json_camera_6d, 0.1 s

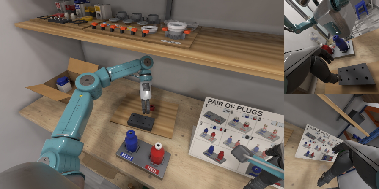R 267 170 304, 1 66 75, 80 -46 39, 96, tips 15 -12 123, 21 106 124, 4 106 125. L 11 65 713, 0 77 64, -13 -63 76, 53, tips 15 -13 124, 21 -80 125, 4 -81 125. Base. Camera 668, 0 -76 -65
{"right": {"position": [0.267, 0.170, 0.304], "rotation": [-0.603, -0.594, 0.533, 0.798, -0.459, 0.392], "gripper": 0.096, "thumb": [0.015, -0.012, 0.123], "index": [0.021, 0.106, 0.124], "middle": [0.004, 0.106, 0.125]}, "left": {"position": [0.011, 0.065, 0.713], "rotation": [-0.992, 0.080, -0.098, -0.127, -0.634, 0.763], "gripper": 0.053, "thumb": [0.015, -0.013, 0.124], "index": [0.021, -0.080, 0.125], "middle": [0.004, -0.081, 0.125]}, "base": [0.000, 0.000, 0.000]}

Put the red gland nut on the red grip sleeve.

{"right": {"position": [0.266, 0.170, 0.304], "rotation": [-0.603, -0.594, 0.533, 0.797, -0.459, 0.392], "gripper": 0.096, "thumb": [0.015, -0.012, 0.123], "index": [0.021, 0.106, 0.124], "middle": [0.004, 0.106, 0.125]}, "left": {"position": [0.025, 0.051, 0.744], "rotation": [-0.919, 0.257, -0.299, -0.394, -0.592, 0.703], "gripper": 0.053, "thumb": [0.015, -0.013, 0.124], "index": [0.021, -0.080, 0.125], "middle": [0.004, -0.081, 0.125]}, "base": [0.000, 0.000, 0.000]}
